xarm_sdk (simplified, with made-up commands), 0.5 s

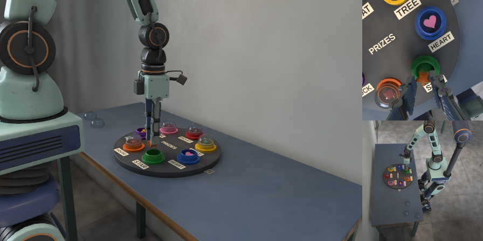R 323 -65 96, 0 1 -100, -32 -95 -1, 26. Base. Camera -154 -673 412, 66 68 -33, 73 -69 4
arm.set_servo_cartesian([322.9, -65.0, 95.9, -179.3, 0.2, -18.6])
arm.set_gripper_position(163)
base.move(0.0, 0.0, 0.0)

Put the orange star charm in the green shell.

arm.set_servo_cartesian([323.2, -69.7, 81.9, -179.9, 0.0, -19.0])
arm.set_gripper_position(116)
base.move(0.0, 0.1, 0.0)
